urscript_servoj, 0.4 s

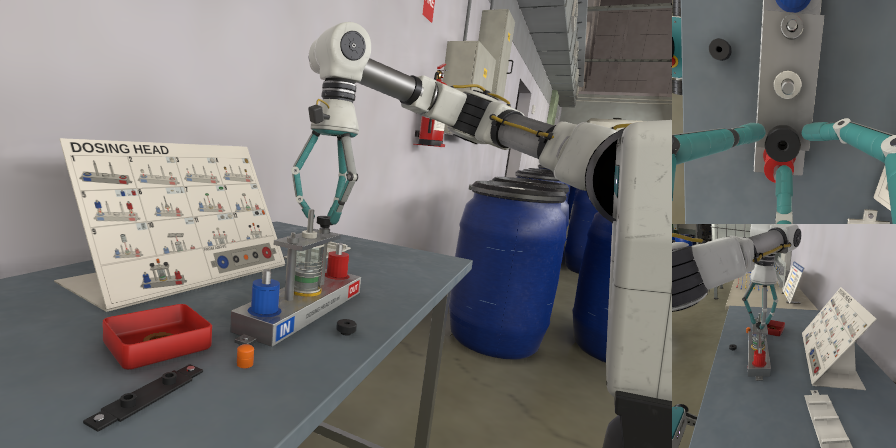R joints 112 40 -87 95 -76 99 -100, 528 -107 167, 0 5 -100, 92 -39 -2, 38, tips 0 -26 200, 22 12 200, -22 13 199. Torso joints 256. Base. Camera 113 584 308, 48 -85 -19, -86 -51 9
servoj([1.9613, 0.6998, -1.5172, 1.6514, -1.3178, 1.7360, -1.7516])
rq_move(199)
set_thumb([0.000, -0.026, 0.200])
set_index([0.022, 0.012, 0.200])
set_middle([-0.022, 0.013, 0.199])
set_torso([0.256])
set_base([0.000, 0.000, 0.0000])

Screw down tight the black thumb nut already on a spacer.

servoj([1.8978, 0.6986, -1.4467, 1.6599, -1.3635, 1.7684, -2.7723])
set_index([0.022, 0.013, 0.200])
set_torso([0.258])
